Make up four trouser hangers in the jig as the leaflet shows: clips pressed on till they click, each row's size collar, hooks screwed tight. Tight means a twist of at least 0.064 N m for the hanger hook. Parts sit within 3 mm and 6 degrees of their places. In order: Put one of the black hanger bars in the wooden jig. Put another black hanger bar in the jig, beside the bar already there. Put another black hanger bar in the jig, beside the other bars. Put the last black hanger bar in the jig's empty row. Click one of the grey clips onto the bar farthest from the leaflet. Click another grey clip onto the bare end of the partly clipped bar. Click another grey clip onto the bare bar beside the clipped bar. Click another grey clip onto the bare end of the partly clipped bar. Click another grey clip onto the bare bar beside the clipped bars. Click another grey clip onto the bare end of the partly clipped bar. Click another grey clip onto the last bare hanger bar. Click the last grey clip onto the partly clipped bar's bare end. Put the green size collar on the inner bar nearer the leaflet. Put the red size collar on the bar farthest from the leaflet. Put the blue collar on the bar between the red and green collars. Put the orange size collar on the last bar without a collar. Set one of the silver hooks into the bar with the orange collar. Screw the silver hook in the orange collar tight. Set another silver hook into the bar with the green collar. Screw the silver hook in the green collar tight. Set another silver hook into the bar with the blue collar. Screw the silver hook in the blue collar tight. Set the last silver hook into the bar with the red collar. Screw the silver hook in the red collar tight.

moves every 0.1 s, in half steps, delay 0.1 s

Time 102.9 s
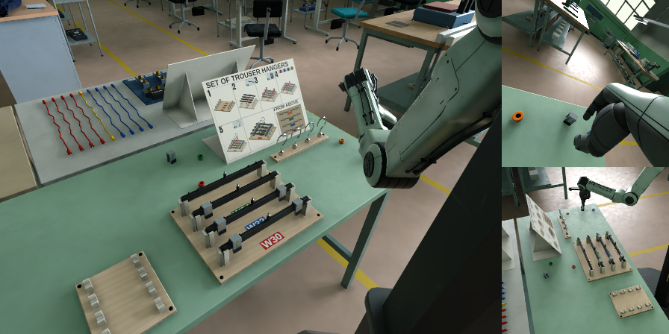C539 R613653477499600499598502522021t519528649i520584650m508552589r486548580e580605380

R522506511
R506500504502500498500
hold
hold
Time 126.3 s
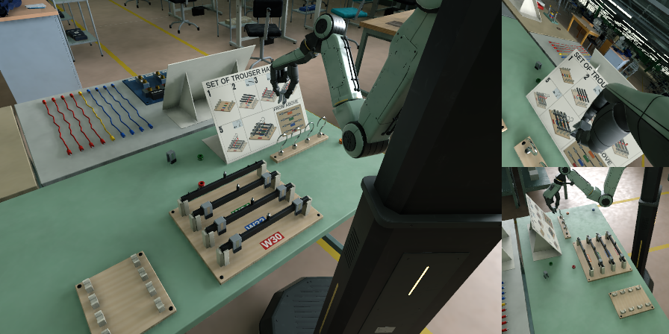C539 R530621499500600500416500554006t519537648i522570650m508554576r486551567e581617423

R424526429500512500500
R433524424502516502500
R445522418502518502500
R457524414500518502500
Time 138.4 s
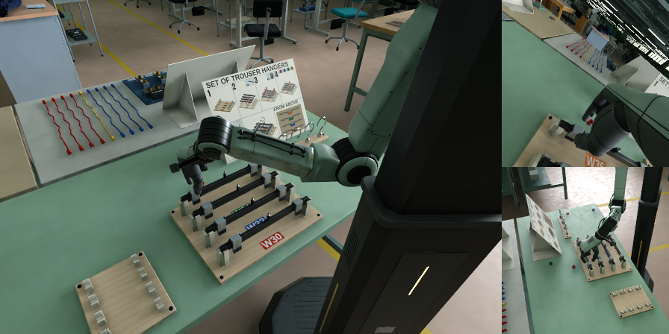C539 R463650414500600501446500584019t519529648i520582650m508553579r486551571e565617398

R490504604506496490500i500501500m500500506r500498505
R492518618508496490500m500500506r500498505
R492524622508494490500m500502504
R492528622506494492500m500501502
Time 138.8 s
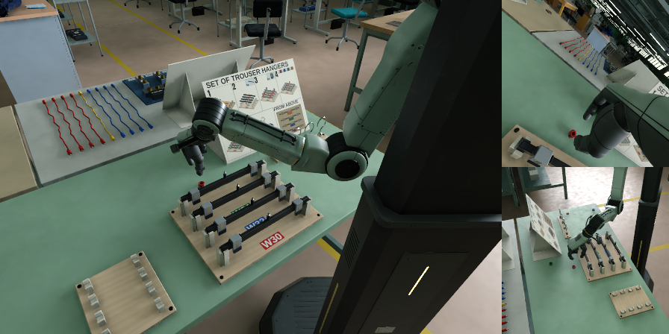C539 R461650438508600506443500582022t519528648i520585650m508552588r486549579e560615404

R492528620506496494500
R494526614506498494500
R494522606506498496500
R495516578
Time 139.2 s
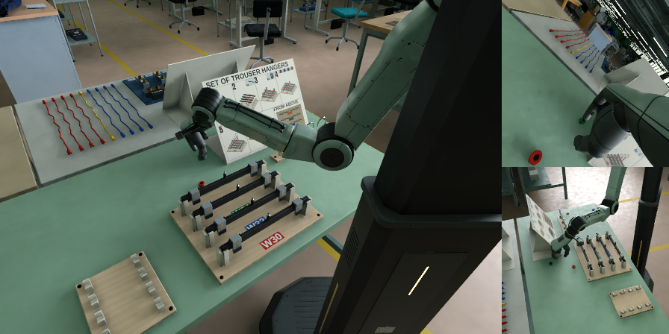C539 R460656461513599509441501580022t519528648i520585650m508552589r486548579e555613410

R496508548
R499502522
R500500506502500500500
R500500500
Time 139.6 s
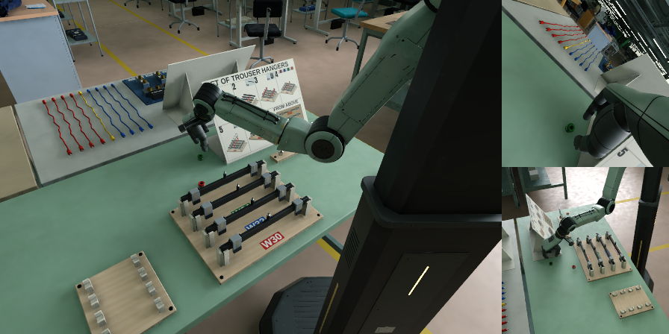C539 R459658473514599510440500580022t519528648i520585650m508552589r486548579e553612415

R500500500
hold
hold
R494520510t501501501i500498500
R489542518t500504500i500495500
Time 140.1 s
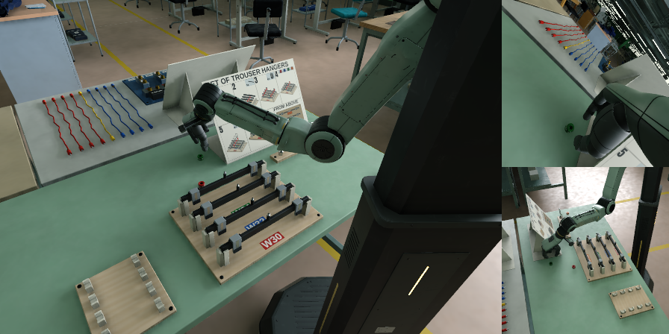C539 R459658474514598510440500580022t519528648i520585650m508552589r486548579e553612415

R491556516500498500500
R496558508t500505500i500495500
R500546500t500504500i500495500
R502528498i500495500
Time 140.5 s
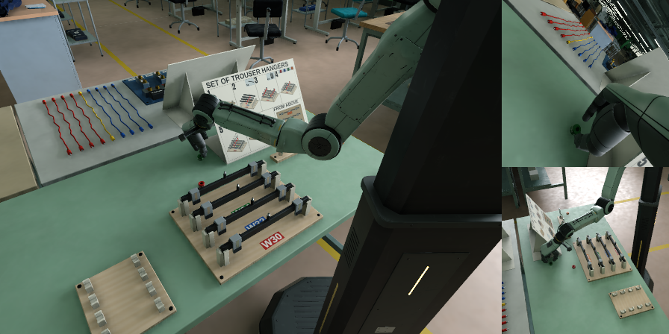C539 R458669477514598510439500580016t519531648i520580650m508552589r486548579e551611416

R502512498t500504500i501494500
Rt500504500i501494500
Rt500504500i501494500
Rt500499500i500499500
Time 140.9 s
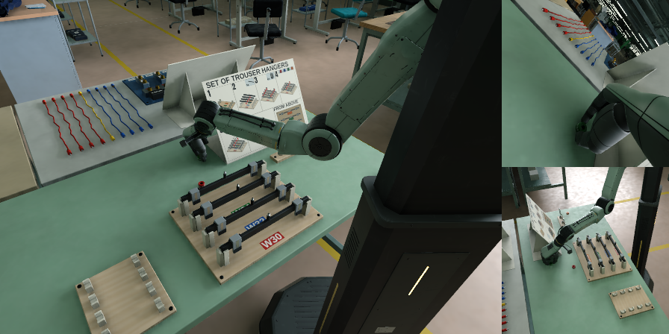C539 R458673476514598511439500579009t519536649i521574650m508553589r486548579e551611416

Rt500503499i500496499
Rt501508498i501493497m500500497r500500497
Rt501511497i501490497m500500496r500500496
hold
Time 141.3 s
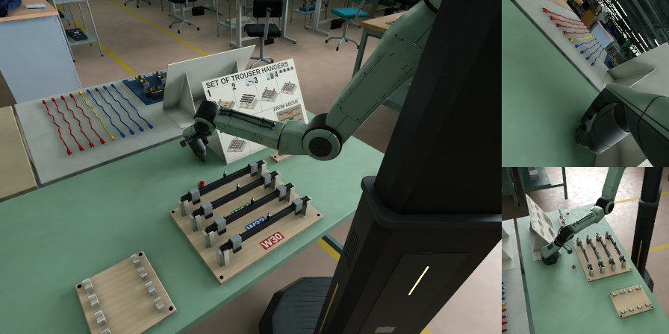C539 R458673476514598511439500579007t520536648i521572650m508553588r486548578e551611416

Rm500500496r500500497
R500500500i502490497m500500496r500500497
R500496500r500500497
R500476500m500500496r500501497
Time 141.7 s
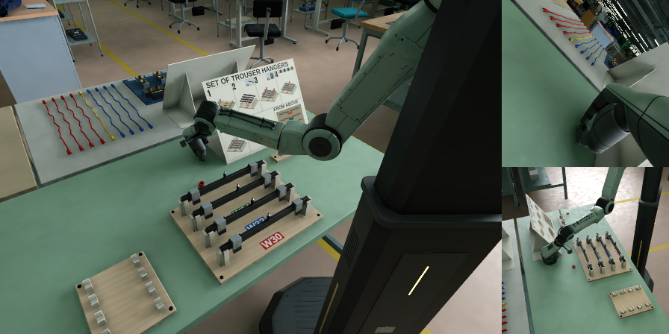C539 R458673476514598511439500579006t520537648i521572650m508553583r486549574e551611416

R502448498m500500496r500501497
R510418486500504500500
R523400473500506500500m500500497r500501497
R540402455500510500500
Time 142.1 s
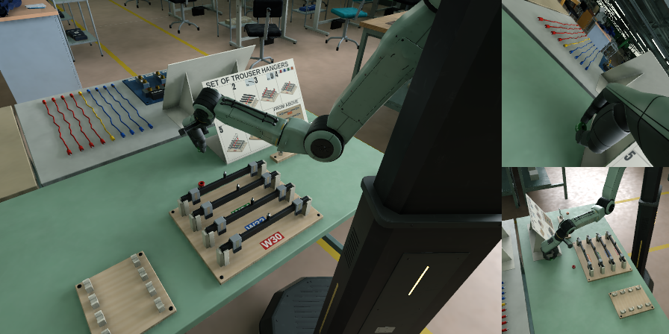C539 R459659474513599511441499581006t520537648i522572650m508553579r486550570e552611415

R554412440498516500500i501490497m500501498r500501498
R570426432498520498500
R584438435498522498500m500501499r500501499
R598454445498524498500
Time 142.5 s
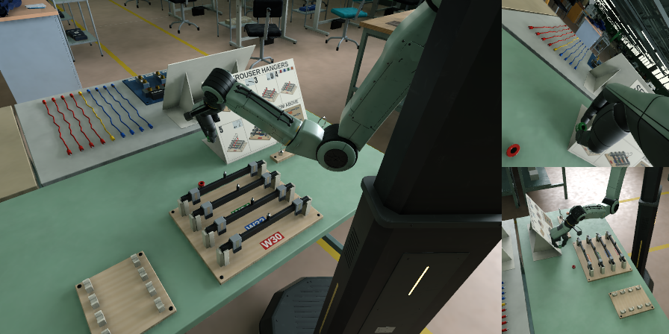C539 R473640461513599509451498587007t520537648i521572650m508554576r486551568e559615410

R609466462498526498500
R616480492498528498500
R617494524498528496500
R608506556498522496500
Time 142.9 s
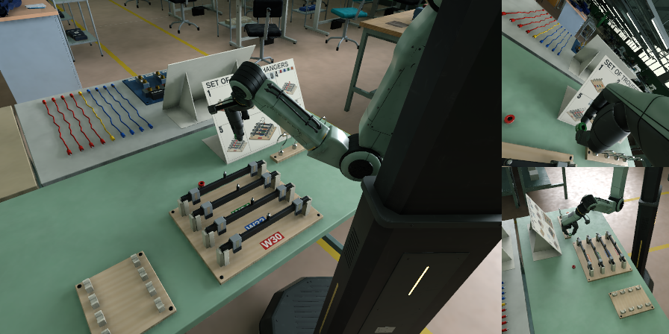C539 R500634457514599505471499596007t520537648i521572650m508554576r486551568e577619404

R595514577498518498500
R581520587500512498500
R567520586502508498500
R548518568502506498500
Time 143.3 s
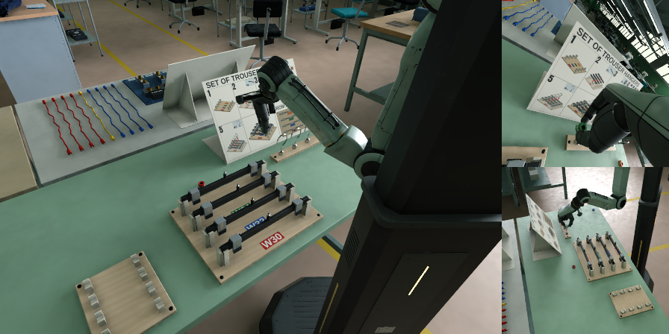C539 R518637475514599502481500598007t520537648i521572650m508554576r486551568e585619403

R528512547
R513506524
R504502508
hold
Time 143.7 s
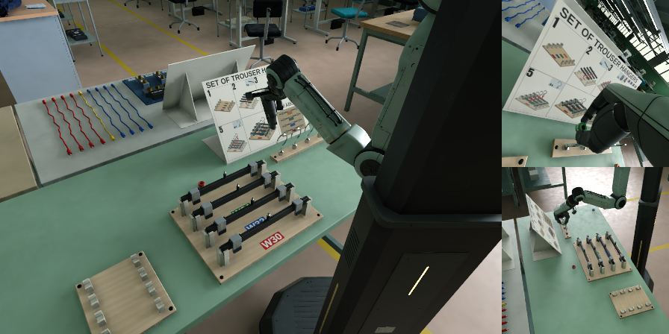C539 R522639481515599503482500598007t520537648i521572650m508554576r486551568e585619403

hold
R500496500
R500484500e500484500
R500468500e500466500
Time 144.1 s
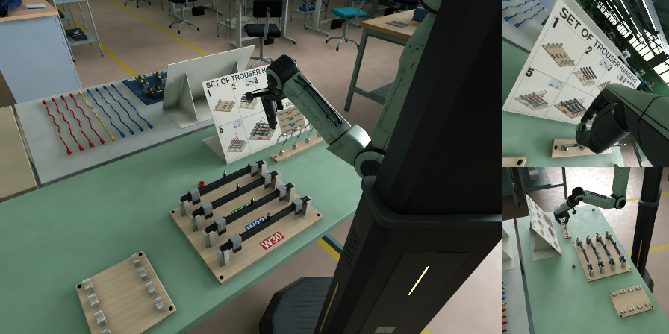C539 R522638481515599503482500598007t520537648i521572650m508554576r486551568e585619403

R500456500e498458502
R502452500e496460504
R500454500e496462502
R500462500e500462500
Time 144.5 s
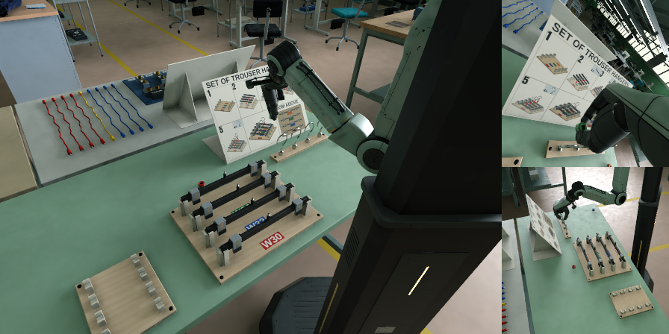C539 R522628481515599503482499598007t520537648i521572650m508554576r486551568e585611404

R500464500e500462500
R500464500e500462500
R500470500e502462498
R500486500e504472496
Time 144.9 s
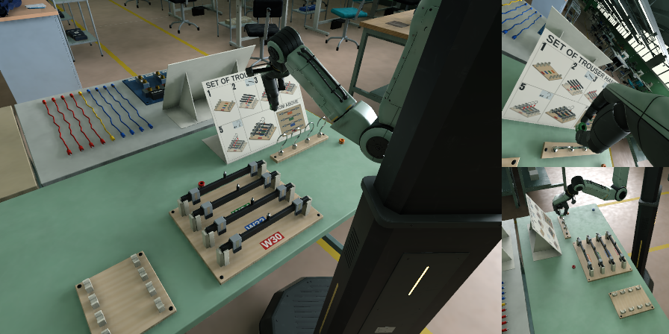C539 R522620481515599503482500598007t520537648i521572650m508554576r486551568e585601404

Re504488498
hold
hold
hold
hold
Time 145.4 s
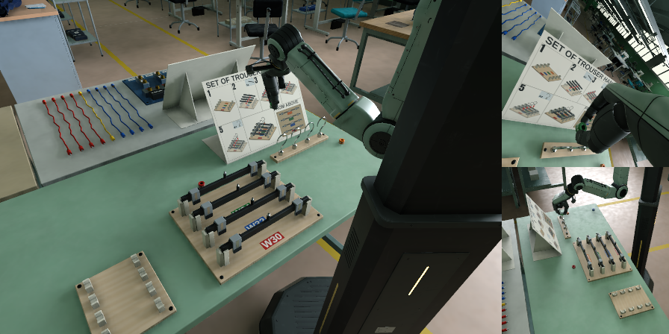C539 R522619481515599503482500598007t520537648i521572650m508554576r486551568e585599403

B500500503
B500500510
B500500518
B500500526
B500500533
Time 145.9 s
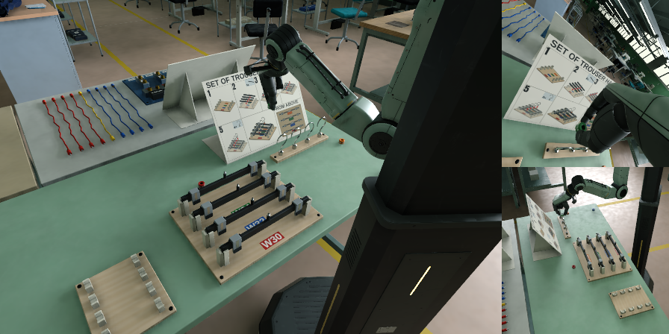C539 R520619479515599504479500598007t520537648i521572650m508554576r486551568e585599403

B500500540
R498498498 B500500546
B500500551
B500500556
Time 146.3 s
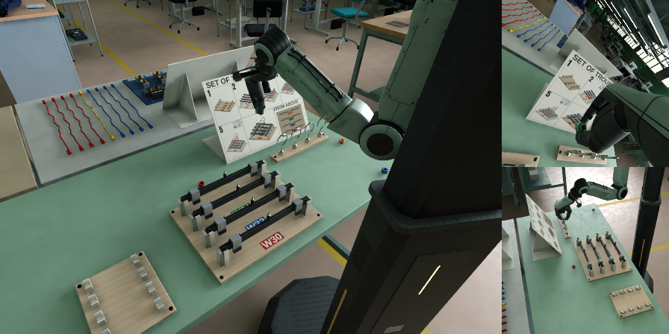C539 R508619470514599505468500595007t520537648i521572650m508554576r486551568e582599402

B500500560
B500500563
B500500564
B500500565
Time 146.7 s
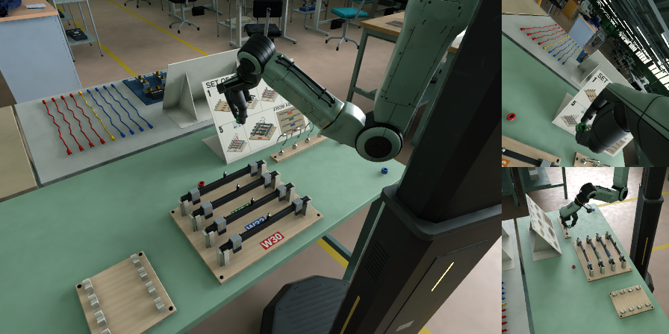C539 R493619453513599508451499587007t520537648i521572650m508554576r486551568e578599401

B500500566
B500500564
B500500562
B500500560
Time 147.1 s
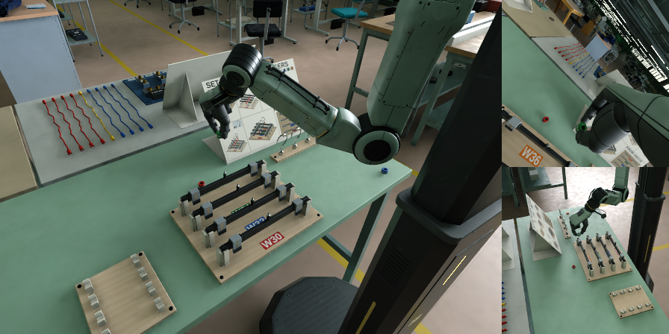C539 R480619432511599510434499576007t520537648i521572650m508554576r486551568e574599398

B500500556
B500500551
B500500545
B500500539
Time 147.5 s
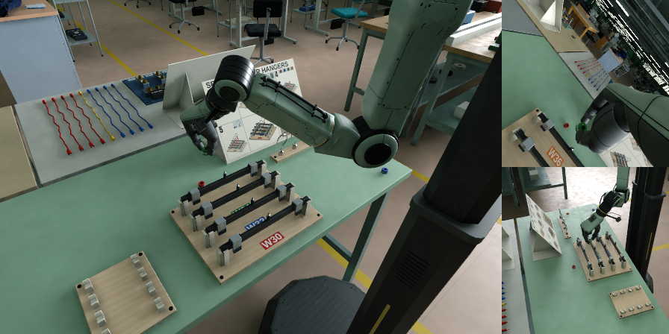C539 R473619412509599512422499563007t520537648i521572650m508554576r486551568e571599395

B500500532
R500500502 B500500525
B500500518
R502500502 B500500510
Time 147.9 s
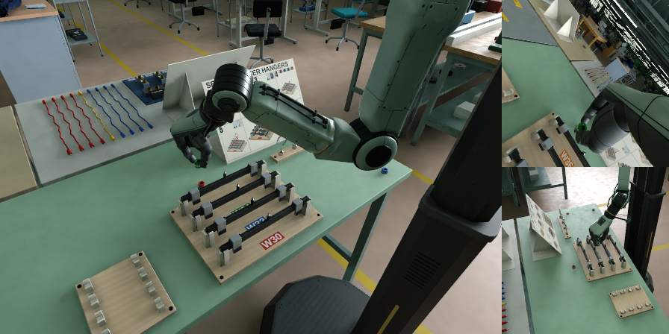C539 R470619400508599513416499555007t520537648i521572650m508554576r486551568e570599393

B498500503
R500500502 B489500503
B477500507
B465500512
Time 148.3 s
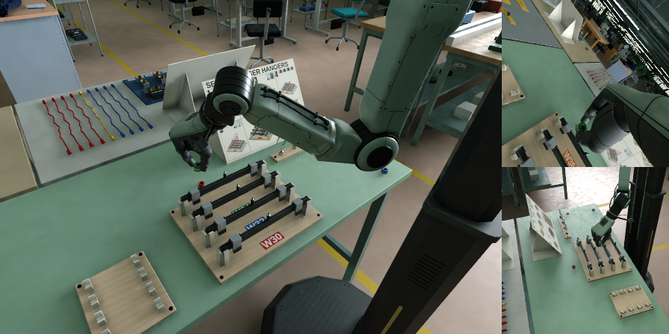C539 R471620397508599513415500553007t520537648i521572650m508554576r486551568e571599391

B456499515
B450499518
B448499517
B448499517
